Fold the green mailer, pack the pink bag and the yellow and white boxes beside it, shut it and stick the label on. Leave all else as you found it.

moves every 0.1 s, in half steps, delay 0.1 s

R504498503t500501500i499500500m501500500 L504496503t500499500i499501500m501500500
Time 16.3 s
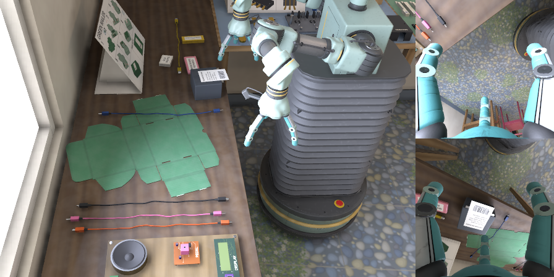C544 R534727617500600500506500400142t500418647i571541647m429541647e546677686 L553717489500600500494500600142t500582647i571459647m429459647e553673557

R514510529500482500500t500509500i492496500m508496500 Lt500491500i492505500m508505500
R529532572500454500500t500512500i490494500m510494500 Lt500488500i490506500m510506500
R544550612500428500500t500511500i491494500m509494500 Lt500489500i490505500m510506500
R553560632500416500500t500508499i491495499m509495499 L502496504t500492500i491505500m509505500
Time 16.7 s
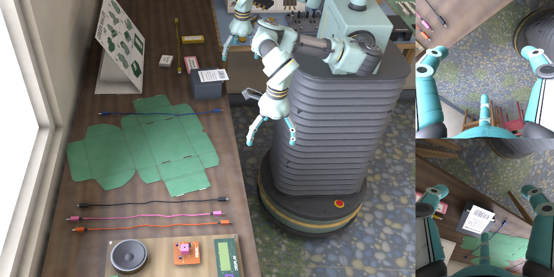C544 R538731626500600500526500403124t500430647i561535647m439535647e547680695 L553717489500600500494500600125t500570647i561465647m439465647e553673557

R555562637500412500500t500506500i491495500m509495500 Lt500494500i490505500m510505500
R556562635500410500500t500505500i491495500m509495500 Lt500495500i490506500m510505500
R556562635500410500500t500506500i490494500m510494500 Lt500495500i491506500m509506500
R555562633500410500500t500507500i490494500m510494500 Lt500493500i490506500m509506500
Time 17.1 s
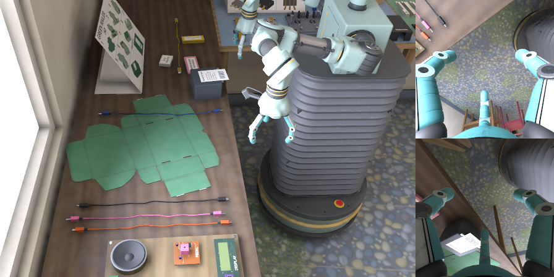C544 R547742649499600500571500430102t500437647i550529647m450529647e555685719 L553716489500600500494500600102t500563647i549471647m451471647e553673557

R545548607499430498500t500508500i490494500m510494500 Lt500492500i490506500m510506500
R530528563502458499500t500508500i490494500m510494500 Lt500492500i490506500m510506500
R513510523502482499500t500508500i490494500m510494500 Lt500492500i490506500m510506500
R504500503t500508500i490494500m510494500 Lt500492500i489506500m511506500
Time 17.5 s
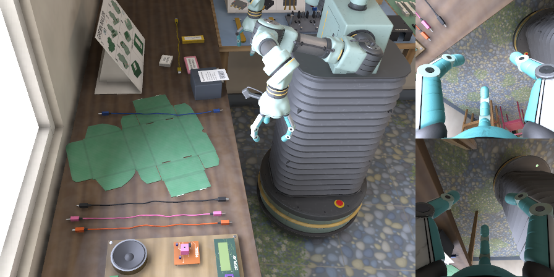C544 R553749663500600500589500455077t500448647i538522647m462522647e564687732 L553716489500600500494500600077t500553647i538478647m462478647e553673557

Rt500509500i489494500m511494500 Lt500492500i489506500m511506500
Rt500512500i489494500m511494500 Lt500489500i489506500m511506500
Rt500512500i495497500m505497500 Lt500488500i489506500m511506500
Rt500512500i495497500m505497500 Lt500488500i489506500m511506500
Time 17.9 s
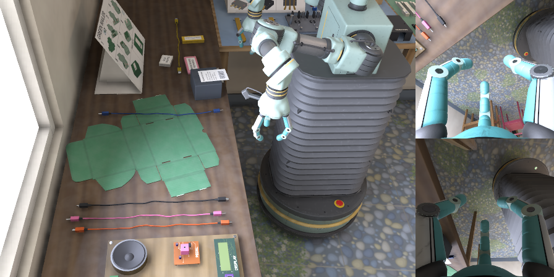C544 R553749662500600500590500456050t500461647i526515647m474515647e564687732 L553717489500600500494500600049t500540647i525486647m475485647e553673557

Rt500512500 L505496502t500487500i489507500m512507500
R503496501t500507498i488493496m512493496 L505494502t500487499i494503499m507504499
Rt500505500i499499500m501499500 Lt500487499i494503499m506503499
Lt500487500i496502500m504502500
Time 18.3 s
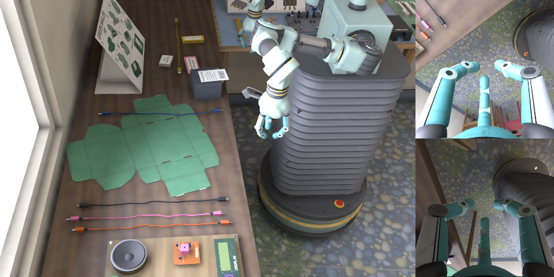C544 R553749663500600500590500455032t500472646i519511645m481511645e564687732 L553716489500600500494500600023t500524646i515491647m485491647e553672557

Lt500497500i497502499m503502499
Lt500493496i487508493m513508493
Lt500497499i499501499m501501499
Lt500491497i491505495m509505495
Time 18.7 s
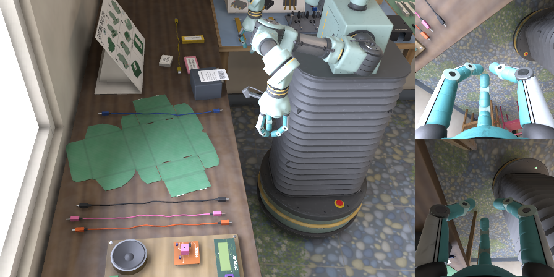C544 R553749663500600500590500455037t500473647i523513647m477513647e564687732 L553716489500600500494500600005t500515644i507496643m493496643e553672557

Lt500485493i484509489m516509489
L504498498t500481489i478513483m522513483
L505498496497498499500t500505503i503497503m497497503
L509498491t500505503i503497503m497497503
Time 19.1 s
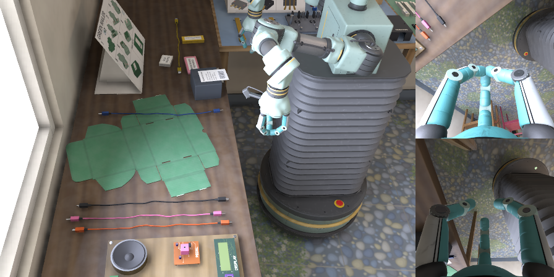C544 R553749663500600500590500455037t500473647i523513647m477513647e564687732 L553716489500600500494500600000t500510643i506498643m494498643e553673557

L512496488494496496500t500505504i507495504m493495504
L517496483491494495500t500502502
L521496479489494494500
L525494473486492493500
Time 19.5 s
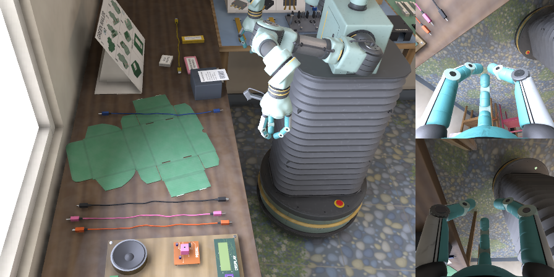C544 R553749663500600500590500455037t500473647i523513647m477513647e564687732 L556716486503600495491505599012t500514647i512494646m488494646e552675556

L528492469485492492500i500499500m500499500e494534487
L530490466482490491500e493542486
L534488464479488488500
L538484463476488487500
